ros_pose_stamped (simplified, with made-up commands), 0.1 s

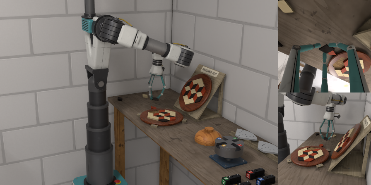R 388 68 860, -12 -3 -99, 8 -100 2, 34, tips 0 -23 199, 20 11 200, -21 12 200. Base. Camera -618 -1912 1596, 40 87 -30, 91 -42 0
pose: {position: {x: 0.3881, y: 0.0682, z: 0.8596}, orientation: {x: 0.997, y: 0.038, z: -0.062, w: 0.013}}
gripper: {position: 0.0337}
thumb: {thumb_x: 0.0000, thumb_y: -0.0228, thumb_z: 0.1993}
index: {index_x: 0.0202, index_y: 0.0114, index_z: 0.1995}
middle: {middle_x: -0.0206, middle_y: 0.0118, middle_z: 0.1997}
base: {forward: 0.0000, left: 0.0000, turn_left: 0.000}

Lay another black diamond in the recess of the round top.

pose: {position: {x: 0.3551, y: 0.0080, z: 0.8608}, orientation: {x: 0.988, y: 0.129, z: -0.086, w: 0.020}}
gripper: {position: 0.0188}
thumb: {thumb_x: 0.0000, thumb_y: -0.0228, thumb_z: 0.1992}
index: {index_x: 0.0163, index_y: 0.0111, index_z: 0.1987}
middle: {middle_x: -0.0157, middle_y: 0.0108, middle_z: 0.1978}
base: {forward: -0.0001, left: 0.0000, turn_left: 0.000}
